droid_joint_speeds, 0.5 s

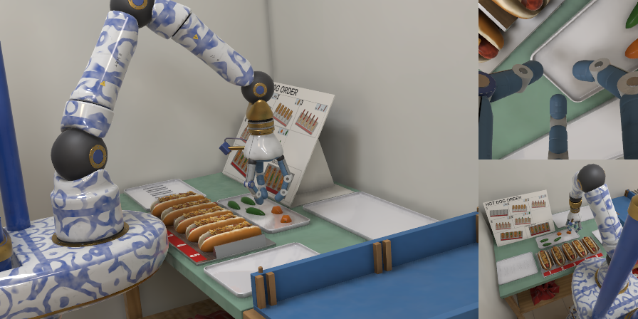R joints -30 29 -36 113 23 45 -38, 478 1 81, 0 -1 -100, 95 32 -1, 33, tips 0 -24 147, 21 12 147, -21 12 147. Torso joints 548. Base. Camera -300 -1544 609, 41 88 -24, 89 -44 -9

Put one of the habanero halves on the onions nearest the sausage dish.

[0.25, 0.10, 0.33, -0.28, -0.18, 0.07, -0.87, 0.77, 0.000, 0.000, 0.000, 0.000, 0.000, 0.000, 0.000, 0.000, 0.000, 0.000, 0.000, 0.000, 0.000]
